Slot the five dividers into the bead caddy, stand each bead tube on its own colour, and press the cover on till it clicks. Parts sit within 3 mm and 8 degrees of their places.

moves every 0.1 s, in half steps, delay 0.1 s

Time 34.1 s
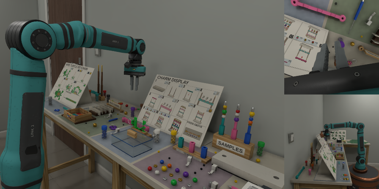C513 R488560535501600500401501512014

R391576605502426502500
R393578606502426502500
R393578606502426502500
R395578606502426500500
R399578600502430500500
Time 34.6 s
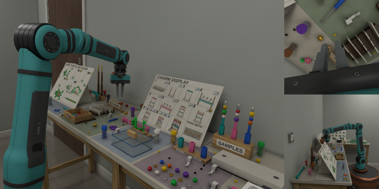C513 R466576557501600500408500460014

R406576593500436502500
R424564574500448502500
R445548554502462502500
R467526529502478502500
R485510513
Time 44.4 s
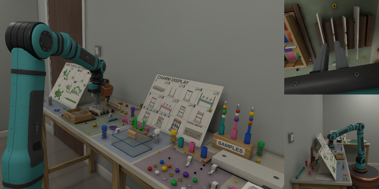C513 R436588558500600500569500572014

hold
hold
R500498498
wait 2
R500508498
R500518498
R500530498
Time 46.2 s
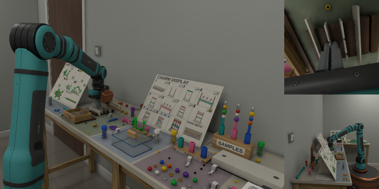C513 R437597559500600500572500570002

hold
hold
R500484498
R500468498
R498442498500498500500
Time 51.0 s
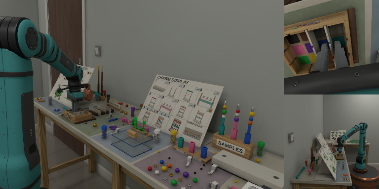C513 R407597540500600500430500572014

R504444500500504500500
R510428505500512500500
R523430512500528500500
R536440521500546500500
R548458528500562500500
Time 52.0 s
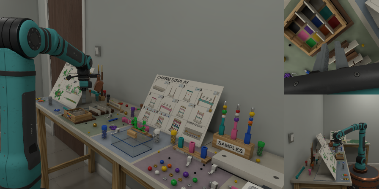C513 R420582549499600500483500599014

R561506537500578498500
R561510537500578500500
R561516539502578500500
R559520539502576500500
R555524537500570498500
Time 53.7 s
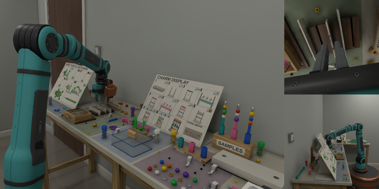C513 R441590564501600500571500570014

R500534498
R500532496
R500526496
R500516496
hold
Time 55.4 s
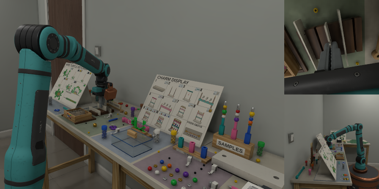C513 R441590563501600500571500571002

R481426466500460502500
R470440453500442502500
R463454443500430500500
R459472438500422500500
R457482436500420500500
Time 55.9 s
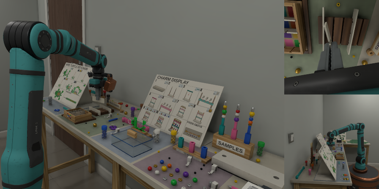C513 R435579555500600500539500592002

R457492436500420500500
R457498436500420500500
R457504436500420500500
R457510436500420500500
R457516436500420500500
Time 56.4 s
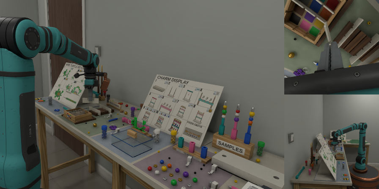C513 R427579542500600500482500598002

R457524436500422500500
R461532441500426502500
R464536447500434502500
R471532459500448502500
R480522470500464500500
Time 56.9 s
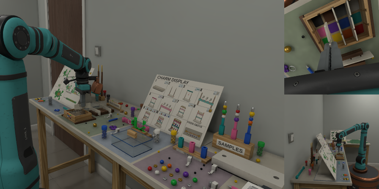C513 R419585531500600500437500577002

R489510483
R495504492500492500500
R498500496
hold
hold
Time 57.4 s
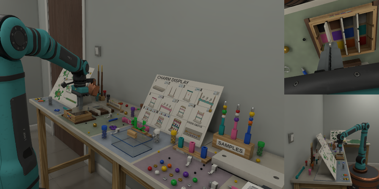C513 R417587529500600500430500572002

R500506498
R502516498
R502526498502500498500
R500530498
R500530498
R500532498500500500500
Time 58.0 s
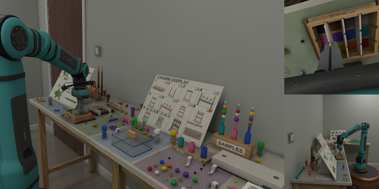C513 R418592529501600501430500572002

R500530498
R500526498
hold
R500506498
hold
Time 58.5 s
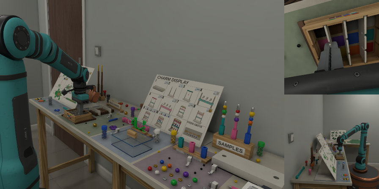C513 R418597529500600500430500572002

hold
hold
R498500498500500500512
hold
hold
R500498498
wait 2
R500484498
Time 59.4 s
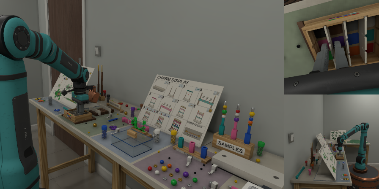C513 R418597529500600500430500572014

R500468498
R502446500500494500500
R506432504500486500500
R513432515500468500500
R518444522500452500500
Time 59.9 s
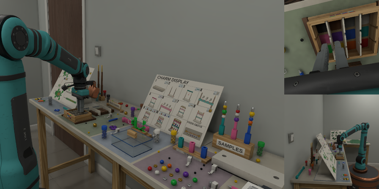C513 R418588530500600500425500567014

R524460530500438500500
R527474534500430500500
R529484537500424500500
R529490537500422500500
R529496537500422500500
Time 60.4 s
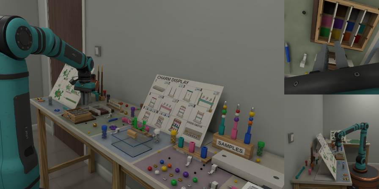C513 R424582537500600500403500524014

R529498537500422500500
R531504537500422500500
R531510537500422500500
R529514537500422500500
R529520535500424500500
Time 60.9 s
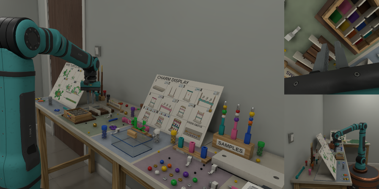C513 R430584545500600500405500468014

R527522534502430500500
R526524528502438500500
R518520522500452500500
R513514513500466500500
hold
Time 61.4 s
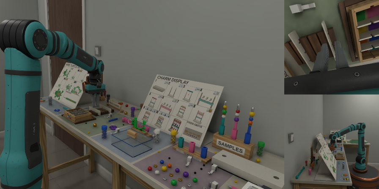C513 R434589551500600500426500432014

R504502502
hold
hold
hold
R500506496
R500516496
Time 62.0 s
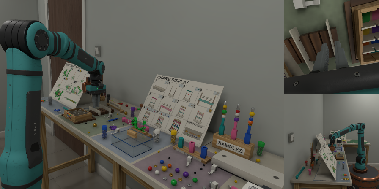C513 R435589552500600500428500430014

R500528496
R500534498
R500534498
R500528498
hold
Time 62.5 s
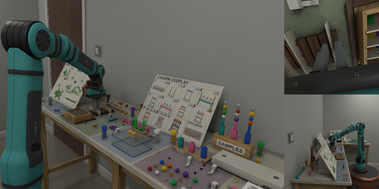C513 R435596552500600500428500430014

R500506498
hold
R500498498500500500486
hold
hold
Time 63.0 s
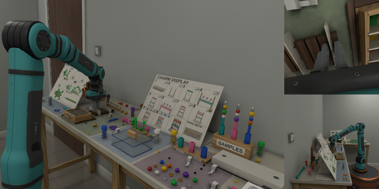C513 R435597552500600500428500430002

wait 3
R500486498
R500470498
R500448498
R498432496
R489424487
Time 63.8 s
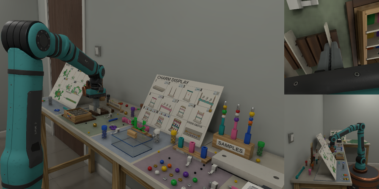C513 R435592552500600500428500430002

R476428476
R456452454
R439478437
R428506426
R428524426
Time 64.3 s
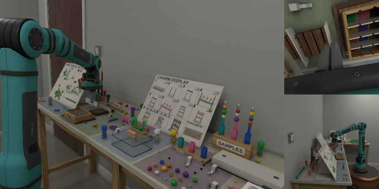C513 R428582544500600500428500430002

R441528439
R459524457
R478512474
hold
hold
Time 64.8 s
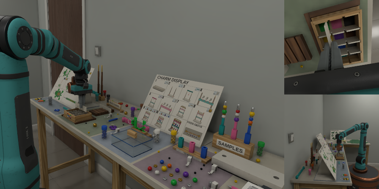C513 R418587535500600500428500430002

R498498498
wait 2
R500498498
R500500498
R500506498
R500516498
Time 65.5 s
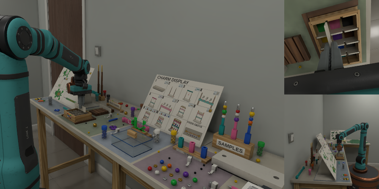C513 R417587534500600500428500430002

R500524498502500500500
R500530496
R500530496
R500532498
R500530498
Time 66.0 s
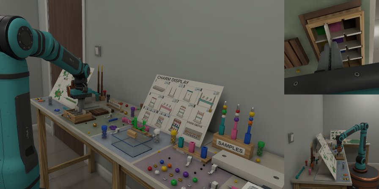C513 R418594534500600500428500430002

R500526498
hold
R500506498
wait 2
R500500498500500500512
hold
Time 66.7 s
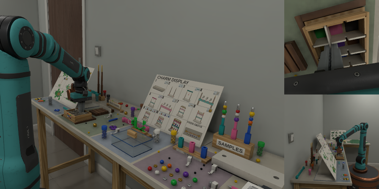C513 R418597534500600500428500430002

hold
hold
hold
hold
hold
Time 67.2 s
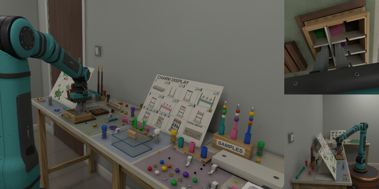C513 R418597534500600500428500430014

hold
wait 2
R500484498
R500470498
R502446500
R508428505
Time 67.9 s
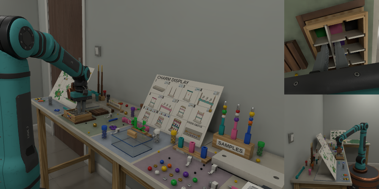C513 R418594535500600500428500430014

R522422520
R541426538
R565450562
R585474583
R600504597
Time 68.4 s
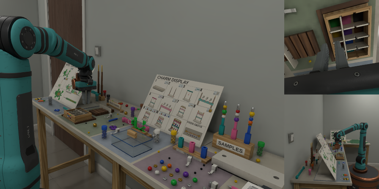C513 R427581543500600500428500430014

R606524601
R599534594
R585536583
R565530562
R545522542
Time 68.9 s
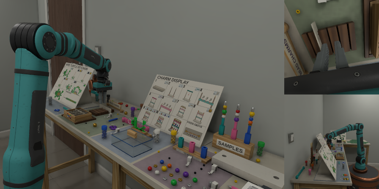C513 R446587562499600500428499430014

R524510520
hold
hold
R500498498
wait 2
R500508498
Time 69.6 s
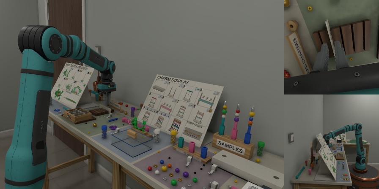C513 R449589565500600500428500430014

R500516498
R500528498
R500534498
R500534498
R500528498
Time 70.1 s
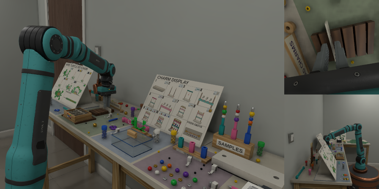C513 R449595565500600500428500430014

R500516498
hold
hold
R500496498500500500486
hold
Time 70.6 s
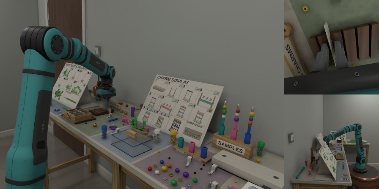C513 R449597565500600500428500430006

hold
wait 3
R500486496
R500472496
R500450496
R496434496
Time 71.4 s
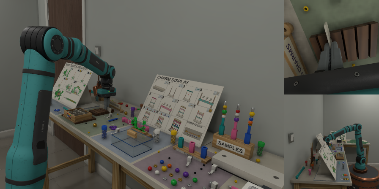C513 R449595565500600500428500430002

R487426485
R472428470
R446438443
R422452421
R406474404
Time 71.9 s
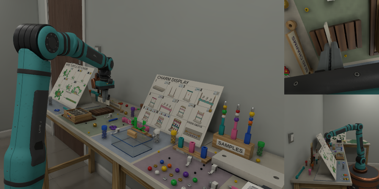C513 R443582560500600500428500430002

R398492395
R394510393
R396522395
R406530404
R419534417
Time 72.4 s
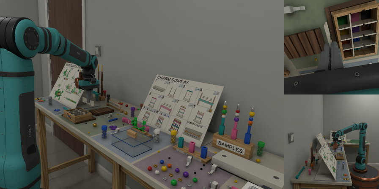C513 R423582539501600500428501430002

R441528439
R459520458
R478510476
hold
hold
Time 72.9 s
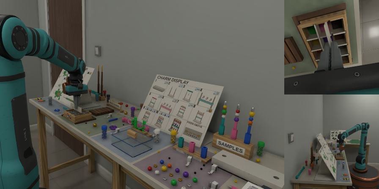C513 R412587529500600500428500430002

R500498498
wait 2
R500506498
R498514500
R498524500
R498530500
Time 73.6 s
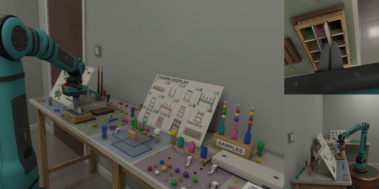C513 R412589529500600500428500430002

R500532498
R500532498
R500530496
R500526496
R500516498
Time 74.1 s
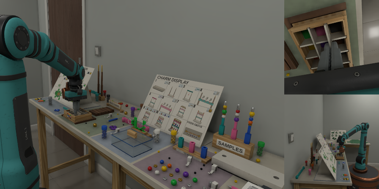C513 R412596529500600500428500430002

hold
hold
hold
R500498498500500500512
hold
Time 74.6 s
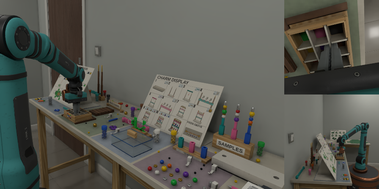C513 R412597529500600500428500430010

hold
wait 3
R500484496
R500468496
R511446491
R525434484502502500500
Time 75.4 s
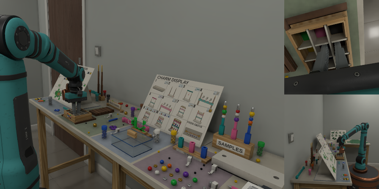C513 R412595529500600500428500430014

R559430467504504502500
R590432449504506502500
R618440434504508504500
R633450427504510504530
R639460423506510504500
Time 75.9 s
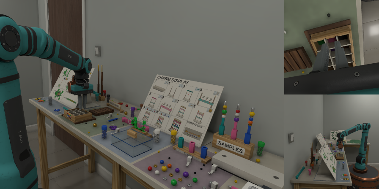C513 R427582521498600502426500433016

R641466421506512502500
R641468419504510502500
R641470419504510500500
R643472422504510500500
R643474422504512500500
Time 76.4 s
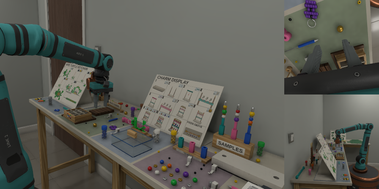C513 R456575505495600507421500438044

R643476420504512502500
R643478420502510502500
R645480420502510500500
R645482420502510500500
R645482420504512500500
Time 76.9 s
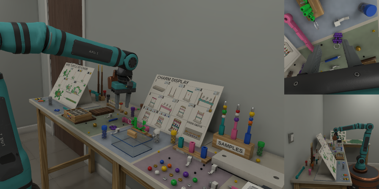C513 R485570490493599510417500445044

R643482420504512500500
R645484420504510500500
R643484420502510502500
R645486420502510502500
R645486422504512502500
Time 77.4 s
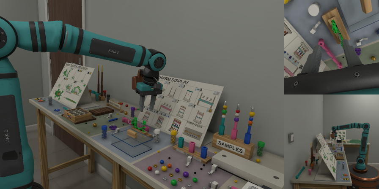C513 R514567474492599514413500451044

R645486422504510500500
R643484422504510500500
R643484420504510500500
R645484422504512500500
R645486422504512500500
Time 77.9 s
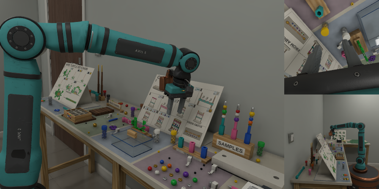C513 R544564458491598519409500458044

R645486424504510502500
R645486424504510502500
R645486426504510502500
R646486428504510500500
R648486432504510500500
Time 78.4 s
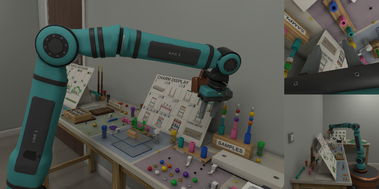C513 R574561442491597523407499465044

R651488440504508500500
R652490452504508502500
R655492473506506502500
R653496497506504502500
R649508522508500503500
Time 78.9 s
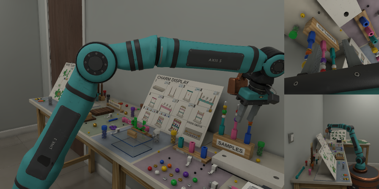C513 R605559432490596527405499470044

R637526545508496503500
R611552559508490503500
R581576565506486500500
R545590562506484499500
R520594554504484498500
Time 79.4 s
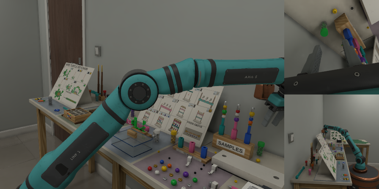C513 R630568441487594530406498465044

R501580538504486498500
R494558524502490498500
R493532511
hold
hold
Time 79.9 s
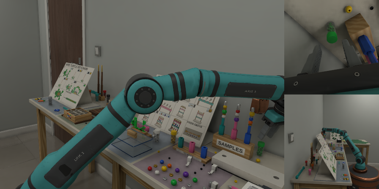C513 R631582447485594531409500458044

hold
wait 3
R496496502
hold
hold
R494504500
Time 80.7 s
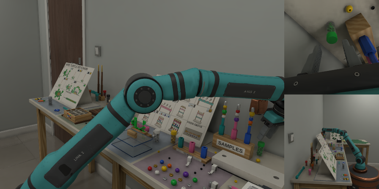C513 R631582448485594531409500458044

R494516498
R494532498
R496540498
R496540500
R498532500
